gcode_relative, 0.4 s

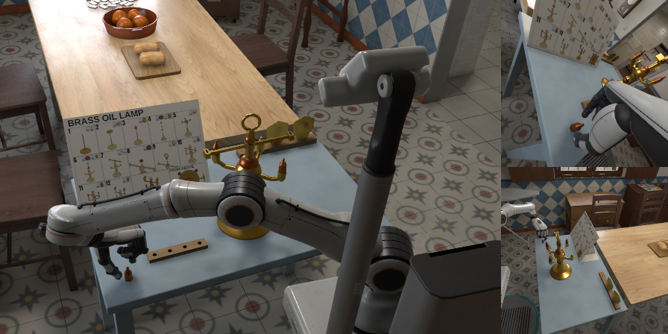R 398 563 804, -11 -15 -98, 72 -70 3, 23, tips 21 36 176, 22 98 178, 9 62 105, -14 57 93, -31 55 84. Camera -686 578 1975, 75 -24 -62, -27 -96 5

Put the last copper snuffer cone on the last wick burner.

G91 G1 X-1.7 Y-4.8 Z-24.7 A-0.2 B0.1 C-0.5 S23.1
